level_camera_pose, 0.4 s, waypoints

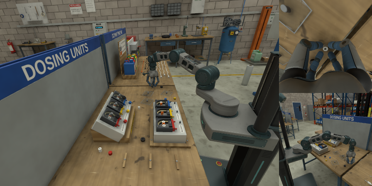R 104 583 1274, 1 100 0, 33 0 95, 29, tips 0 -23 158, 24 0 158, 0 24 157, -23 0 158. Base. Camera 612, -2 46 89, 100 5 0
R526646569501600500533500595029t500500500i500500500m500500500r500500500 B500500500

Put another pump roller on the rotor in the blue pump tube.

R526647569500600500534500594014t500508500i492500500m500492500r509500500
